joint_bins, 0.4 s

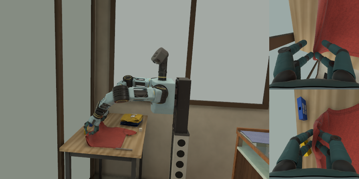R joints 96 14 -118 86 67 -79 -94, 559 -113 905, 40 -38 -83, -90 2 -45, 0, tips 19 -6 132, 19 10 132, -19 8 132, -19 -8 132. L joints 99 40 -122 101 -115 50 -105, 562 170 892, 44 -3 -90, -90 -3 -44, 37, tips 19 27 131, 19 -26 131, -19 -8 128, -19 8 128. Torso joints 718. Base. Camera 110 1561 1450, 9 -98 -16, -99 -10 4

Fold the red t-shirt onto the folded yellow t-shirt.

126 133 123 141 130 135 134 1 128 128 128 128 128 128 128 128 128 128 128 128 123 124 126 126 136 133 127 85 128 128 128 128 128 128 128 128 128 128 128 128 127 128 128 128
